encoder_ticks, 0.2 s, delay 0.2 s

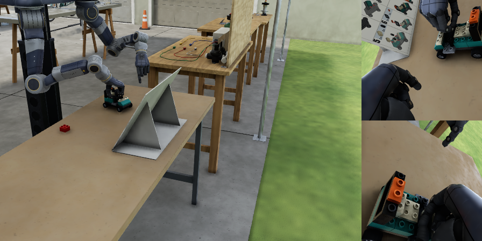R joints 38 17 -56 98 40 -80 -43, 422 -49 55, 1 0 -100, 40 92 1, 0, tips 17 41 105, 20 50 106, 7 43 71, -10 40 63, -21 39 57. L joints 67 40 -78 103 62 -77 -34, 440 172 112, 0 0 -100, -54 84 0, 52, tips 14 -1 124, 15 -93 126, 6 -43 74, -10 -41 66, -22 -39 59. Torso joints 563. Base. Camera 1378 -1465 684, -35 85 -40, 92 40 4
2475,2239,1409,3168,2505,1139,1557,0,17,41,105,20,50,106,7,43,71,-10,40,63,-21,39,57,2813,2507,1162,3225,2755,1171,1663,52,14,-1,124,15,-93,126,6,-43,74,-10,-41,66,-22,-39,59,563,0,0,2048

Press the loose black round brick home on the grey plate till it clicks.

2474,2240,1409,3170,2504,1133,1560,0,21,62,90,24,31,93,7,43,66,-10,40,59,-20,40,54,2812,2508,1163,3226,2756,1170,1664,52,15,-1,124,15,-93,125,6,-43,74,-10,-41,66,-21,-39,59,563,0,0,2048
